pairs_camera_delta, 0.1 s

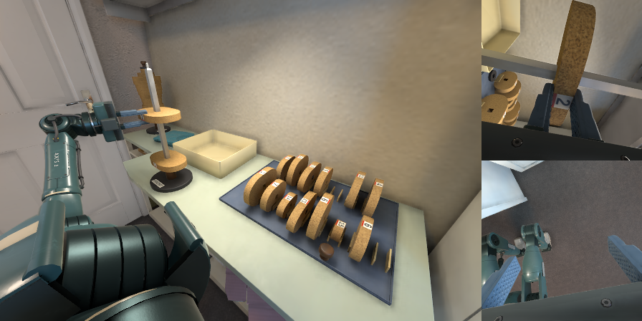R 438 268 -74, 0 88 47, 64 36 -68, 110. L -318 -143 579, 83 -27 49, -1 -88 -47, 21. Base. Head 50 28. Camera 423, 0 -88 -47

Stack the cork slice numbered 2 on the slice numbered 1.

R: position x=+0 y=+0 z=+0 | L: position x=-1 y=+46 z=+27 rotation rx=-0.2 ry=-0.5 rz=-0.1 grip=-5 | base forward=+0 left=+0 turn_left=+0.0 | head pan=-0.1 tilt=+0.0
